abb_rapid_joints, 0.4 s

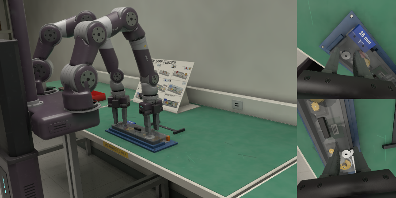R joints -5 24 37 101 1 18 96, 394 -156 52, -1 1 -100, 100 -3 -1, 34. L joints -27 25 36 103 -2 17 -116, 357 41 53, 0 1 -100, 58 -82 -1, 34. Torso joints 732. Base. Camera -441 -1244 527, 59 77 -24, 78 -62 -6
T_ROB_R: MoveAbsJ [-5.4,24.4,37.3,100.9,1.3,17.7,96.1], vmax, fine, tool0;
T_ROB_R: g_MoveTo 34.3;
T_ROB_L: MoveAbsJ [-26.9,24.6,36.3,102.6,-1.9,16.8,-115.9], vmax, fine, tool0;
T_ROB_L: g_MoveTo 34.5;
Set_torso [731.9];
Set_base [0.0,0.0,0.0];

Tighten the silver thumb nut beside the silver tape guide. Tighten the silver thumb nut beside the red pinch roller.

T_ROB_R: MoveAbsJ [-5.5,23.6,36.9,101.4,1.2,18.5,96.3], vmax, fine, tool0;
T_ROB_L: MoveAbsJ [-27.0,23.5,36.0,103.3,-1.9,17.4,-115.8], vmax, fine, tool0;
Set_base [0.1,0.1,0.0];
